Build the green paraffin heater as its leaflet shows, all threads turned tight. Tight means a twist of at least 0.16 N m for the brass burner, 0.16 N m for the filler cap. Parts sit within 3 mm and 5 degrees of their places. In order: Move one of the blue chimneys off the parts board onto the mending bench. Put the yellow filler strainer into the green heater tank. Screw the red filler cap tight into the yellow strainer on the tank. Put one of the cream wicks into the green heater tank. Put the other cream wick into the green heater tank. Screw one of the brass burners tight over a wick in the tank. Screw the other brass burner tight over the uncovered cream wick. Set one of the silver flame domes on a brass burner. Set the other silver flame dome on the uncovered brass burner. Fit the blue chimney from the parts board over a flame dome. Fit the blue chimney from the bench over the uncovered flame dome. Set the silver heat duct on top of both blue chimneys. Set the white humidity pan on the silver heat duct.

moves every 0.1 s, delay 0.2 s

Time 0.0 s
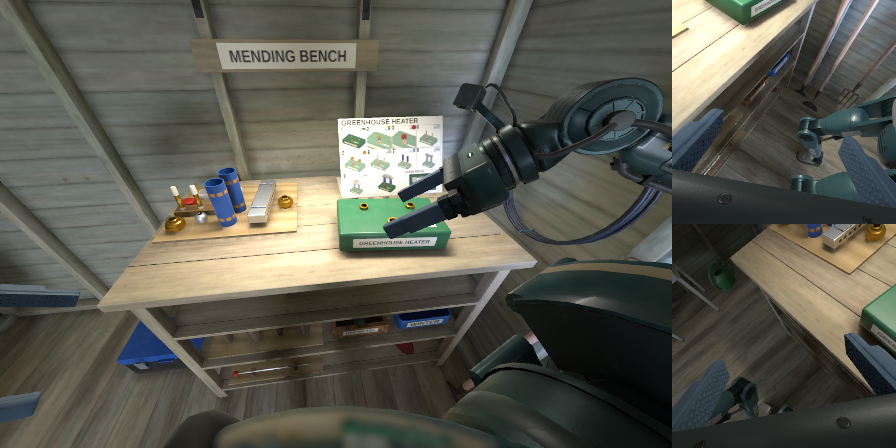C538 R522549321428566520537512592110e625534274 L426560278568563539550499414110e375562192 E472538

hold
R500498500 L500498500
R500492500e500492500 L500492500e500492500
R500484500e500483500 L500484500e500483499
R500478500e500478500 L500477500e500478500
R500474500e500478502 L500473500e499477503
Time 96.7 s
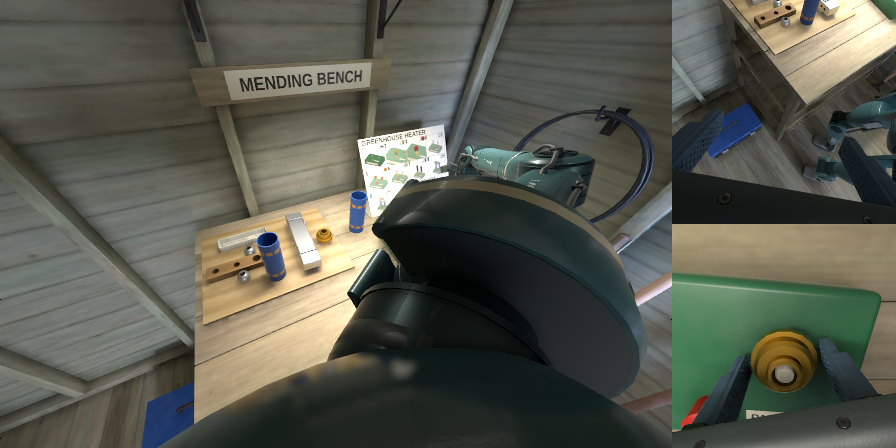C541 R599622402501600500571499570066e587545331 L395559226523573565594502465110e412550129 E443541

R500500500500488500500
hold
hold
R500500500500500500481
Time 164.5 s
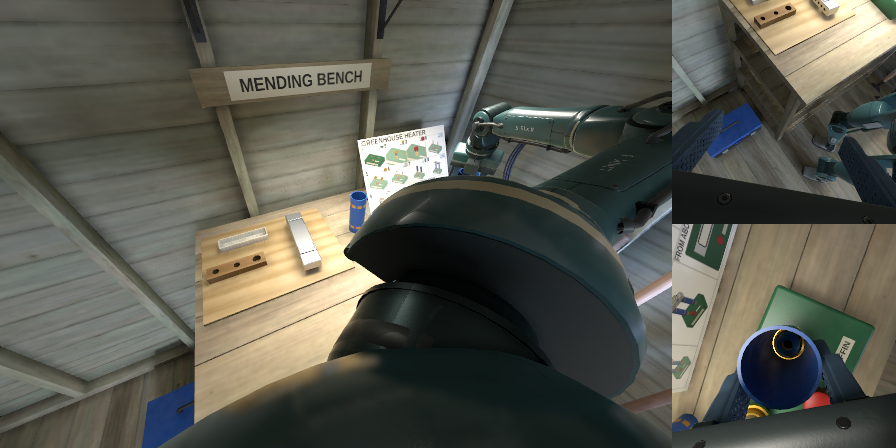C541 R598592402519594527584499446055e596524313 L395559226523573565594502465110e412550129 E443541

R500502499
hold
hold
R500501500499500500513
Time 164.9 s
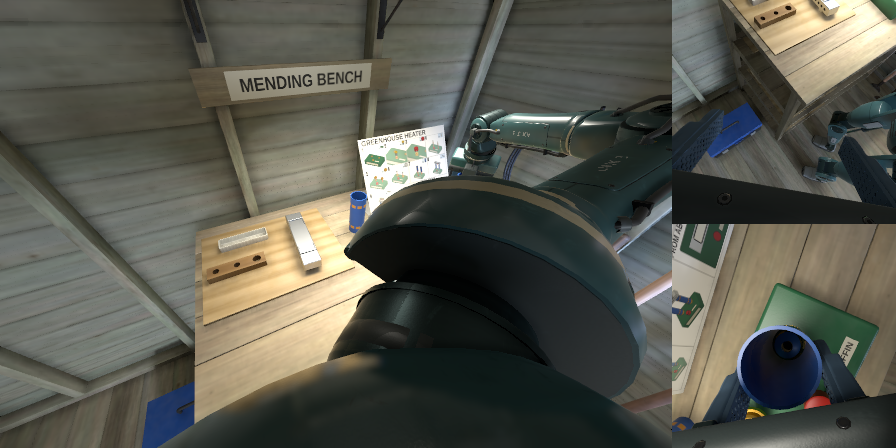C541 R598594402519594527584499446055e596525314 L395559226523573565594502465110e412550129 E443541

hold
hold
hold
hold
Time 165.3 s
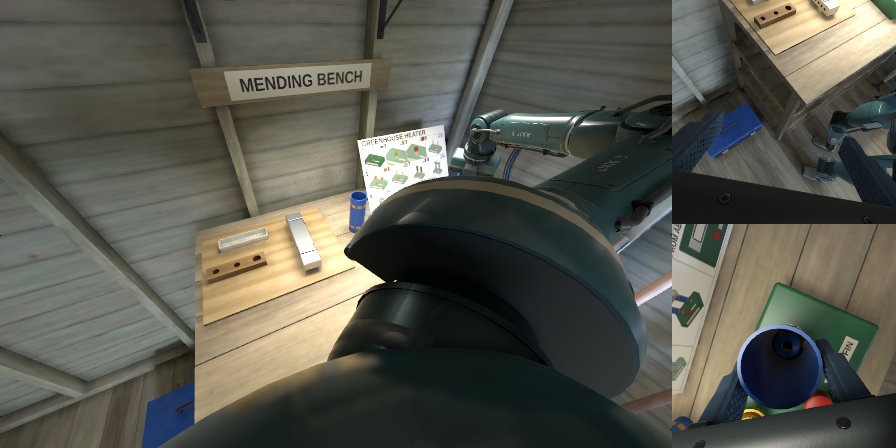C541 R598595402519595527584499446064e596525314 L395559226523573565594502465110e412550129 E443541

hold
R500487500
R500473500e501495495
R499463500e501494494
R495461501500499500500
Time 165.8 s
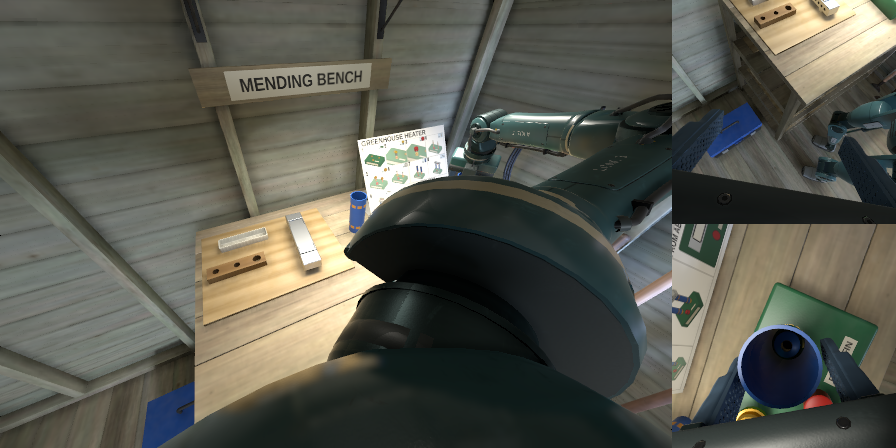C541 R598593402519595526584498446068e596524314 L395559226523573565594502465110e412550129 E443541

R482468502500495500500
R467478504500492500503
R454490505500489500500
R447498506500487500500e495502511
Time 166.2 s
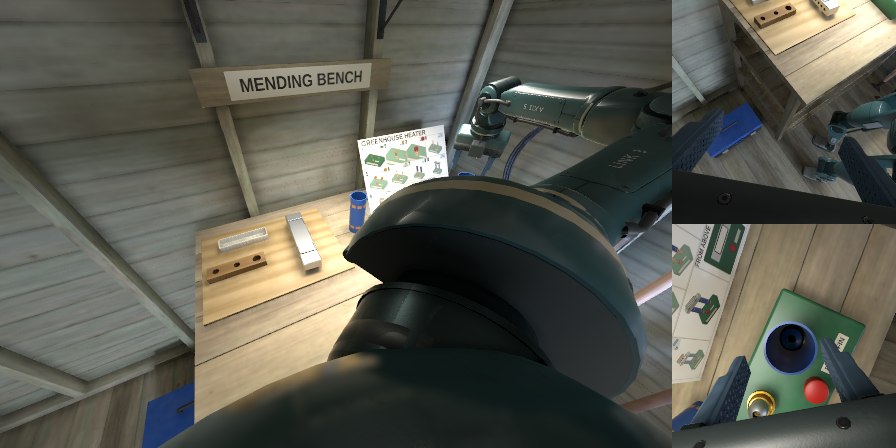C541 R597579402519595527585498447068e596521312 L395559226523573565594502465110e412550129 E443541

R445504506500486501500
R445507506500486501500
R445509506500486500500
R446511506500487500503
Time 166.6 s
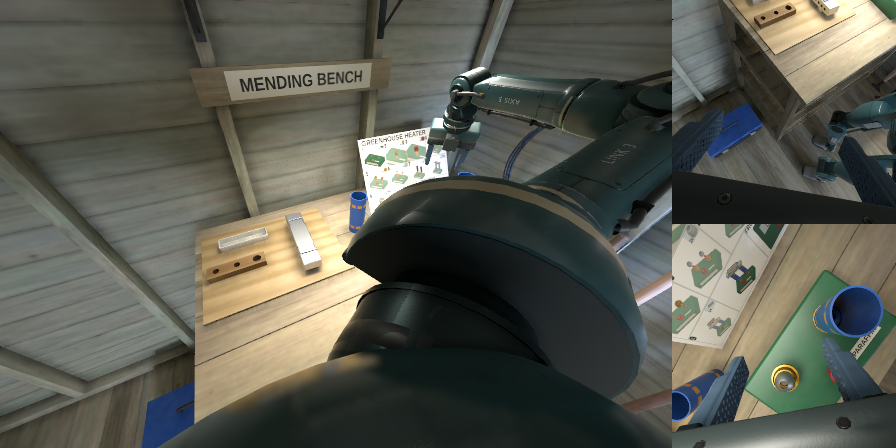C541 R577575404514595529593498462071e594520317 L395559226523573565594502465110e412550129 E443541

R446514505500487500500e487512524
R447515505500487500500
R448516505500487501500
R448519505500487501500
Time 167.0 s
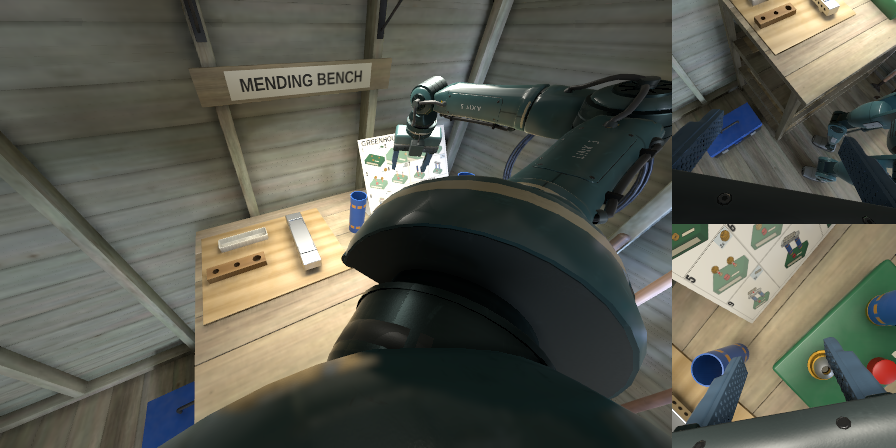C541 R551581406507595531599498484074e589523326 L395559226523573565594502465110e412550129 E443541

R450521505500488500500
R454523505500489500503
R466522504500491500500
R478519502500494500500
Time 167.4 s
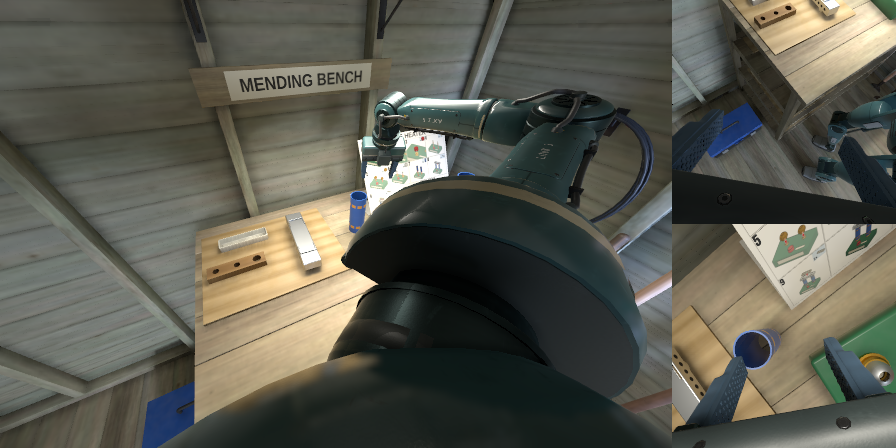C541 R528589408500595532600499503074e581528336 L395559226523573565594502465110e412550129 E443541

R491511501
hold
R500500500
hold
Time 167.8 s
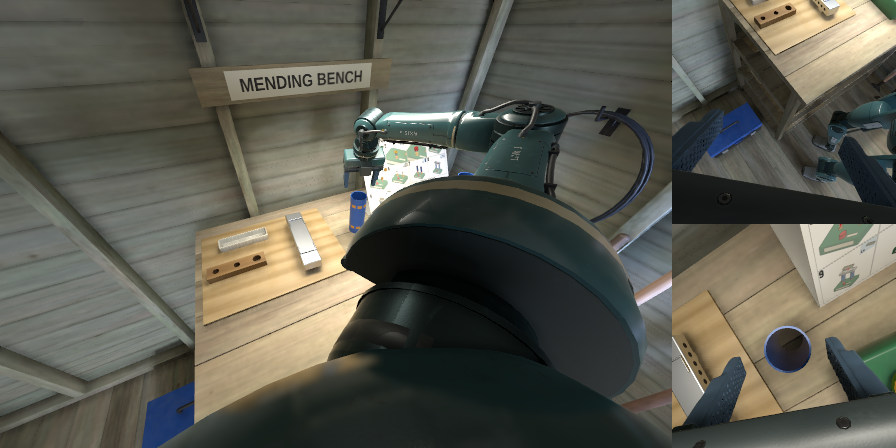C541 R518597409498595531599499512077e575532342 L395559226523573565594502465110e412550129 E443541

R500502499
R501509499
R502518499
R501526500
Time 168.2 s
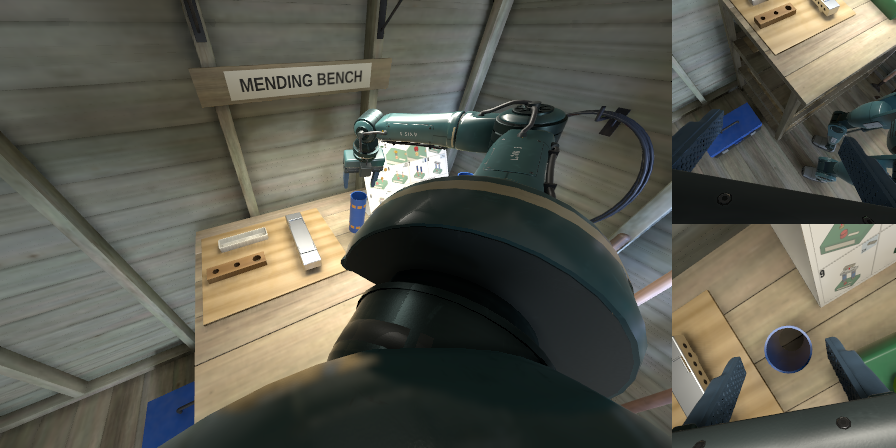C541 R518597408497595531599499512077e575532342 L395559226523573565594502465110e412550129 E443541

R500530500
R500530500
R501527500
R500523500
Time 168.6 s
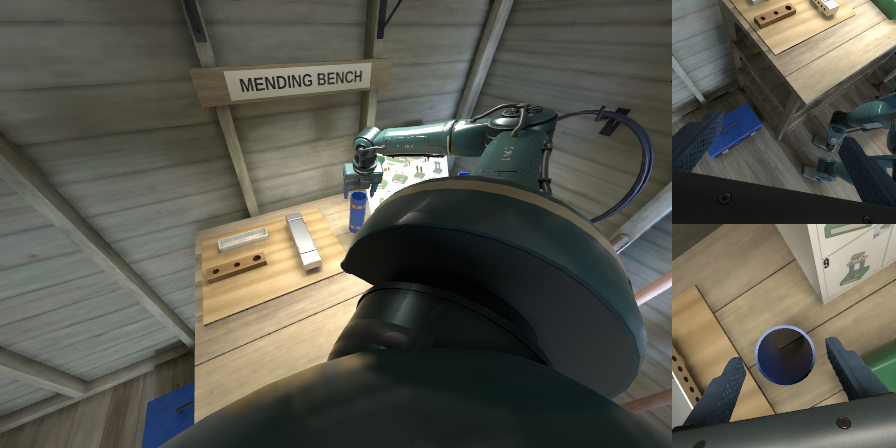C541 R518609408497595531599499512077e574533343 L395559226523573565594502465110e412550129 E443541

R500519500
R500510500
hold
R500500500
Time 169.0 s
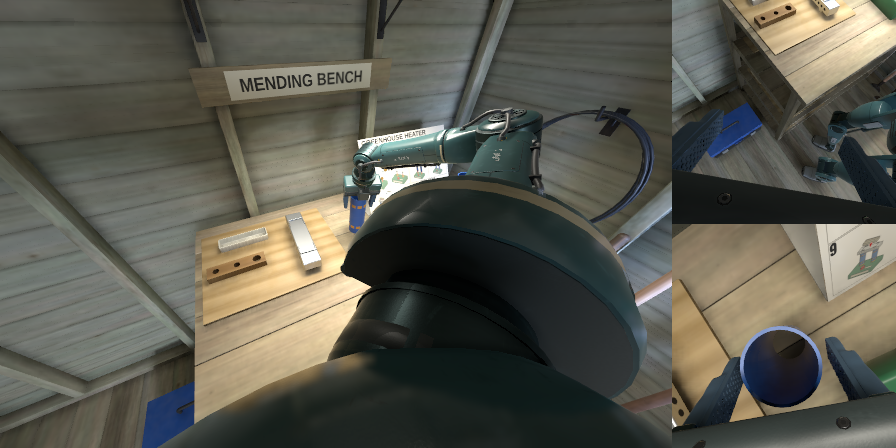C541 R519618408497595531599499512077e572535344 L395559226523573565594502465110e412550129 E443541

R500500500500500500471
hold
hold
hold
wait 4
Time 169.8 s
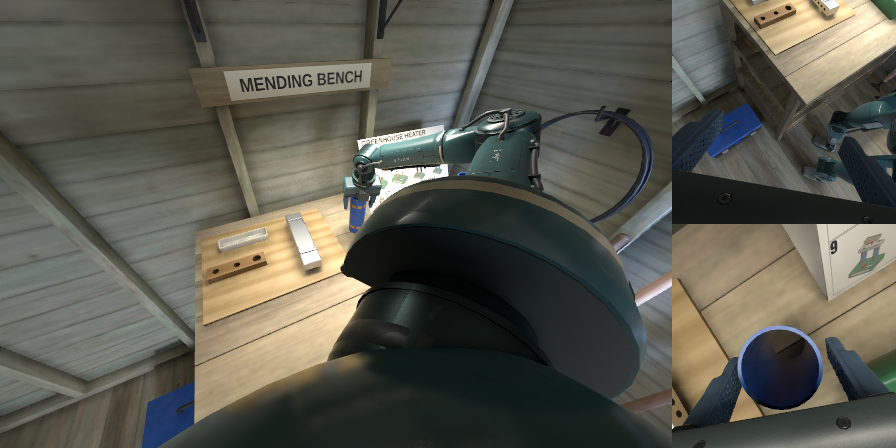C541 R519618408497595531599499512077e571535345 L395559226523573565594502465110e412550129 E443541

hold
hold
hold
R500500500500500500490
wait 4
R500488500
R502474499
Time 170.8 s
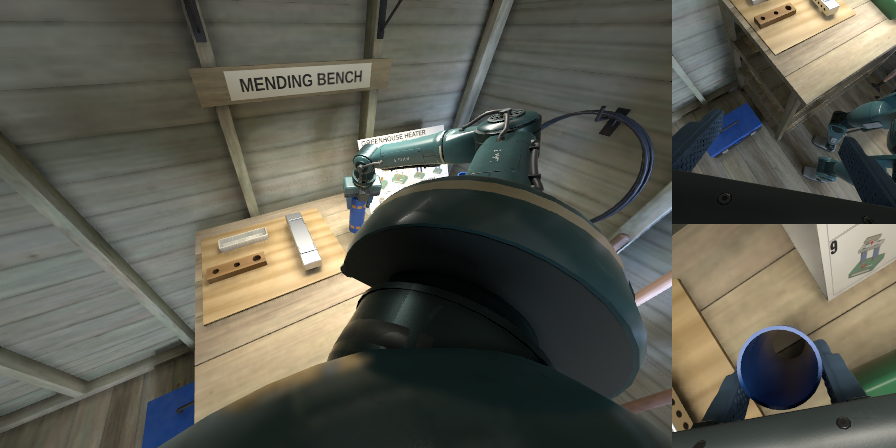C541 R519618408497595531599499512056e571535345 L395559226523573565594502465110e412550129 E443541

R510462496500503500500
R518457491500505500500e519486483
R526457488500507501500e523486478
R531460485500509501500
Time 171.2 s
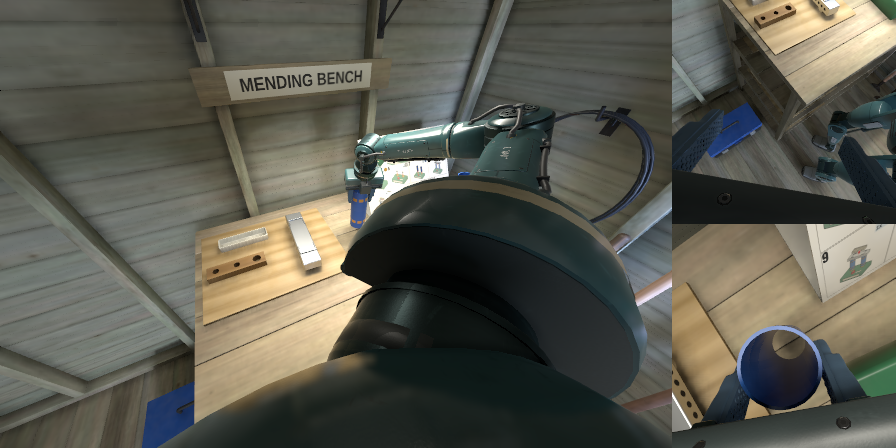C541 R520609407498595531599499510056e574532342 L395559226523573565594502465110e412550129 E443541

R535464483500510500500
R537467482500510499500
R539469482500511500500
R540473481499512500500
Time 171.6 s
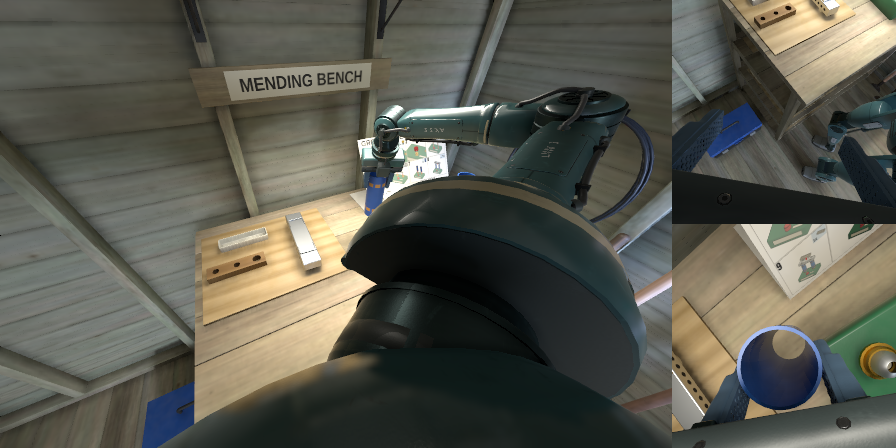C541 R533592402501595531600500498056e584525332 L395559226523573565594502465110e412550129 E443541

R541477481500512500500
R538483482500511500500e514490469
R529495486500508500500e510497478
R518504492500505500500
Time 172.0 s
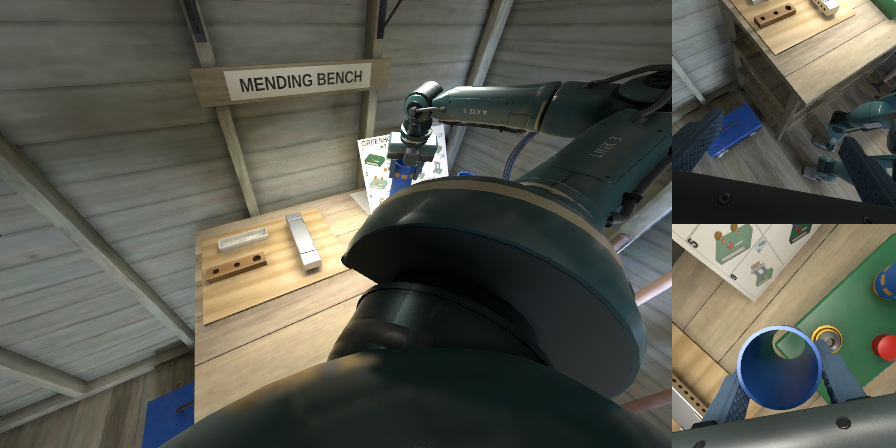C541 R550580394507595531598499481056e592518318 L395559226523573565594502465110e412550129 E443541

R508506497
R502502499
hold
hold
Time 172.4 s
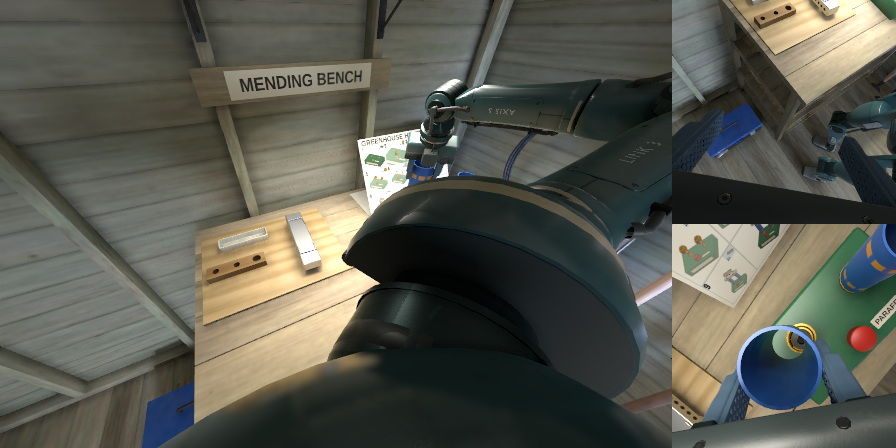C541 R558579390509595530596499473056e595517311 L395559226523573565594502465110e412550129 E443541

R508503497
R514508494
R512514494
R506519497
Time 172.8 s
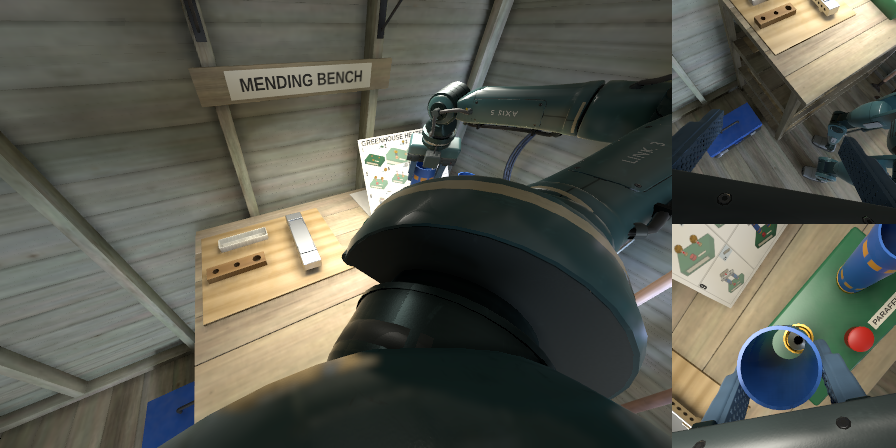C541 R560580390509595530596499473056e596517310 L395559226523573565594502465110e412550129 E443541

R502520500
R500518500
R500515499
R500511499
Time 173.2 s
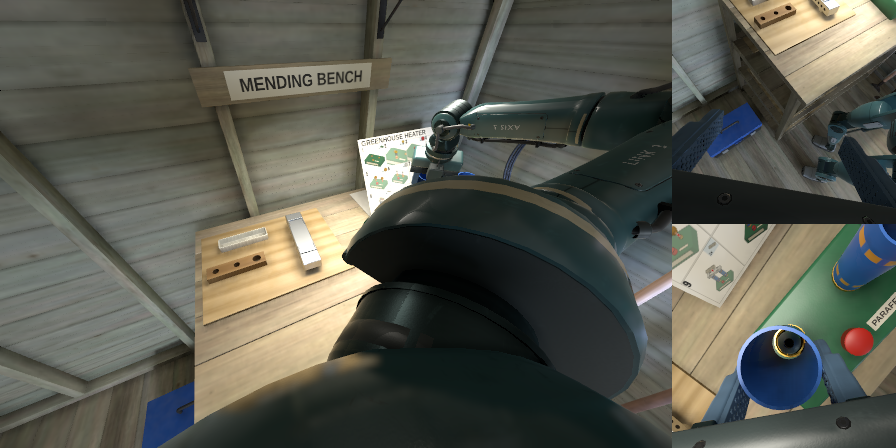C541 R563588388509595530596500473056e597518308 L395559226523573565594502465110e412550129 E443541

R500511500
R500511500
R500507500
hold
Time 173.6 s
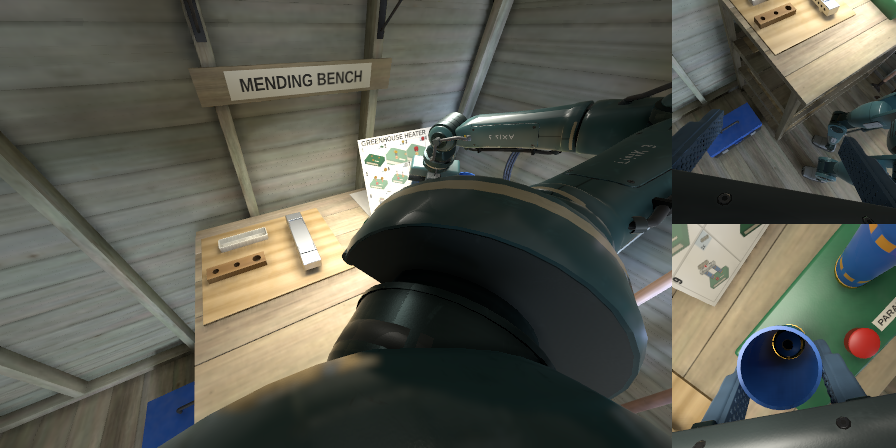C541 R563593388509595530596499473056e596518310 L395559226523573565594502465110e412550129 E443541

hold
R500500500499500500512
hold
hold
hold
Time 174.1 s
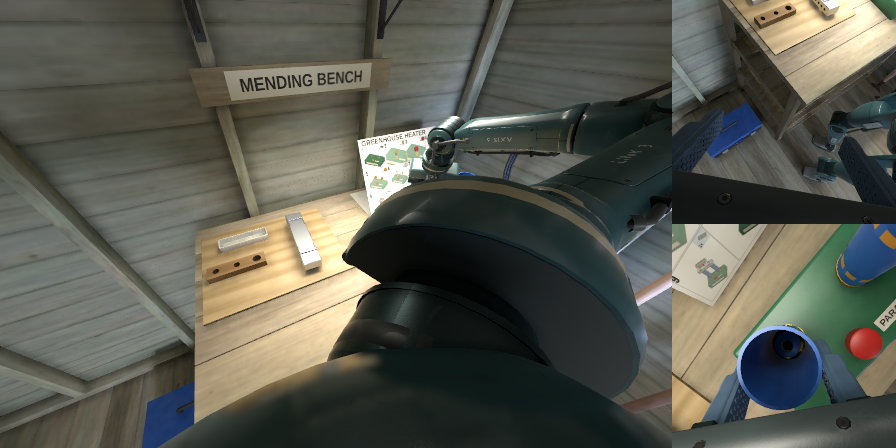C541 R563595388509595530596499473056e596519311 L395559226523573565594502465110e412550129 E443541

hold
hold
R500487500e502500496
R500473500e502498493
R498463500e501495493
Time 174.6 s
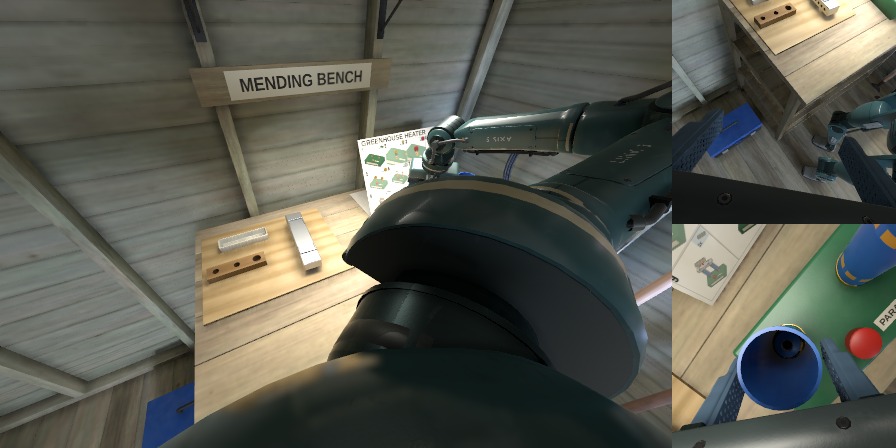C541 R563595388509595530596499473068e596519311 L395559226523573565594502465110e412550129 E443541

R494462500500499500500e500494496
R481471500500496500500e498496503
R465484500501493500503e495499512
R452497499501490499500e491502521
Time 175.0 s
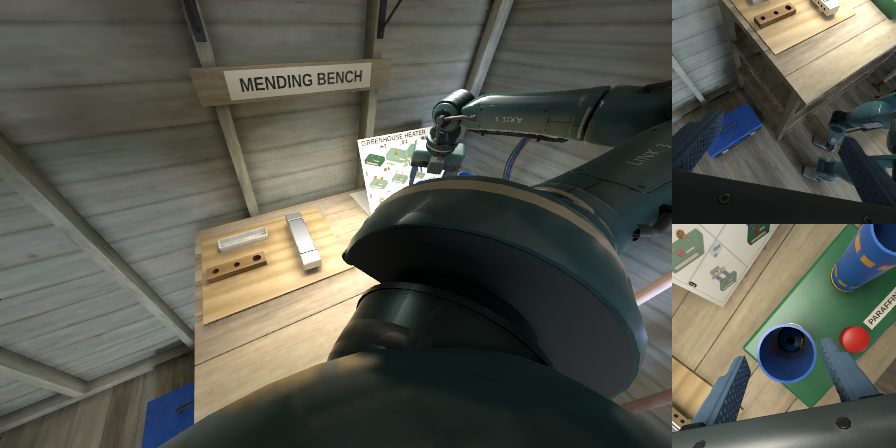C541 R562583388509595530596499473068e596517308 L395559226523573565594502465110e412550129 E443541

R445504499500489500503e488506528
R443509499500488500500
R445512499501488500500
R445515499501488500500
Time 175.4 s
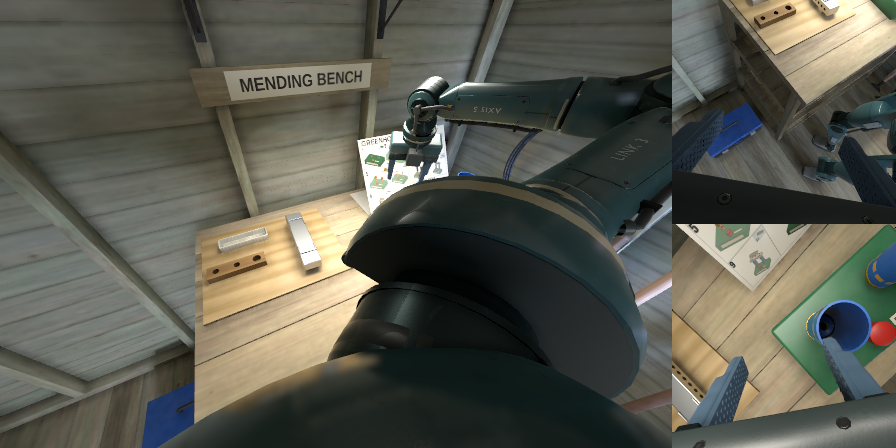C541 R547578388506595532599499485072e593518316 L395559226523573565594502465110e412550129 E443541

R445517499500489501503
R445518499500489501500
R446519499501489500500
R447520499501489500500
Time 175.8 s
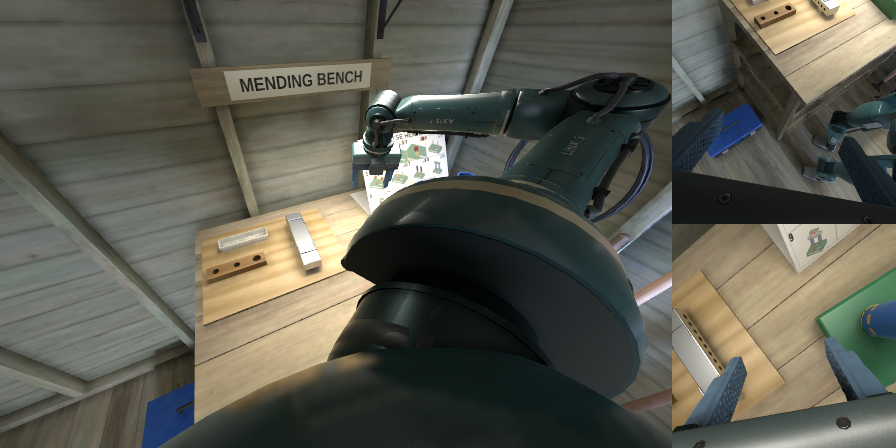C541 R520584387500595532600499504075e585523331 L395559226523573565594502465110e412550129 E443541

R447521499501489500503
R447523499501489501500
R449524499501489501500
R451525499500489500500
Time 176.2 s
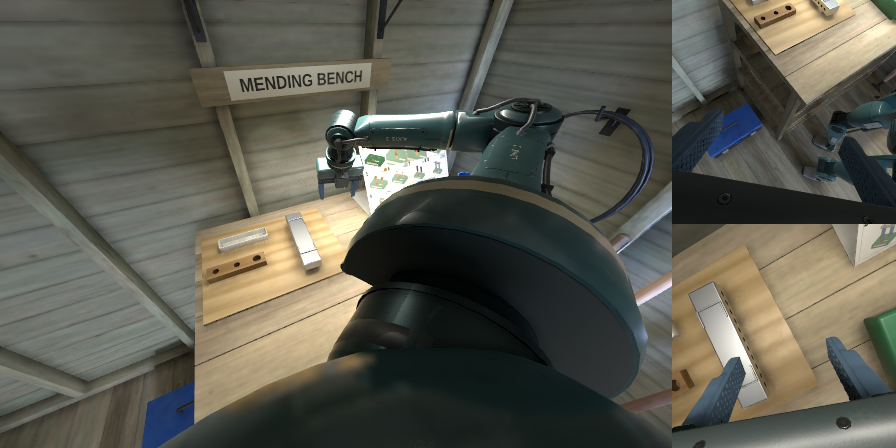C541 R497593386494594533598499520078e572533344 L395559226523573565594502465110e412550129 E443541

R454526498500490500500
R466525499501493501500
R478521499501495501500
R490512499
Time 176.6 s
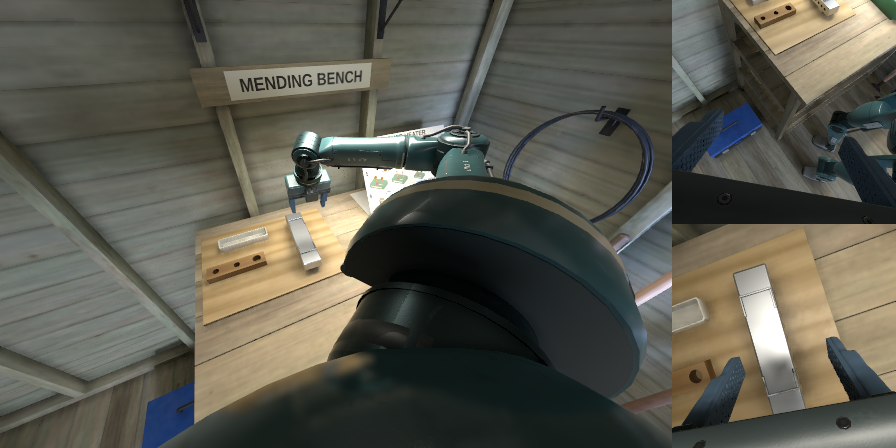C541 R479602385489594531594500533078e556546353 L395559226523573565594502465110e412550129 E443541

R497504500
hold
hold
hold
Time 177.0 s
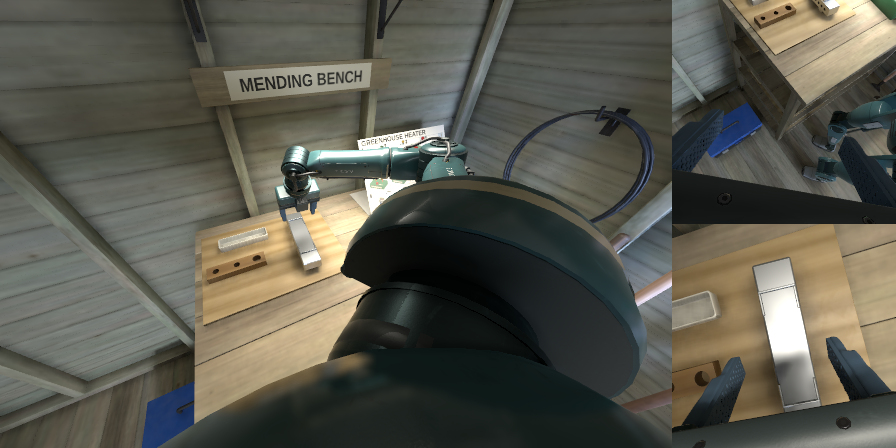C541 R470610385487594531592500539078e551551354 L395559226523573565594502465110e412550129 E443541

hold
R500511500
R500524500e496502501
R500536500
R500541500
